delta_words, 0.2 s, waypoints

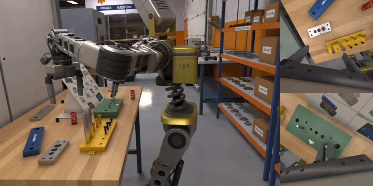R -179 335 1289, -26 94 -23, -66 0 75, 8. L -276 200 760, 0 100 0, 58 0 82, 110. Base. Camera 1283, -1 25 97, 100 4 0

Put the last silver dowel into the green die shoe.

R down 2 tipaway 0 close 8 L right 0 B500500500
